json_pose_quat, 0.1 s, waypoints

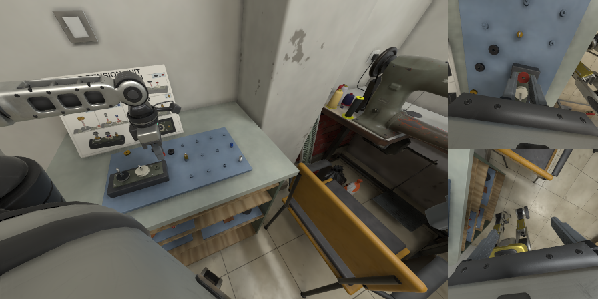R 282 -192 295, 0 0 -100, 0 -100 0, 110. L 299 389 109, 0 0 -100, -62 -78 0, 24. Base. Head 30 45. Camera 111 41 459, 61 35 -71, 50 -87 0
{"right": {"position": [0.282, -0.192, 0.295], "rotation": [0.000, -1.000, 0.000, 0.001], "gripper": 0.110}, "left": {"position": [0.299, 0.389, 0.109], "rotation": [0.000, -0.944, 0.329, -0.002], "gripper": 0.024}, "base": [0.000, 0.000, 0.000], "head": [0.521, 0.783]}

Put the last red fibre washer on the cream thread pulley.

{"right": {"position": [0.283, -0.192, 0.295]}, "left": {"position": [0.248, 0.420, 0.114], "rotation": [0.002, -0.946, 0.326, -0.001], "gripper": 0.012}, "head": [0.516, 0.783]}
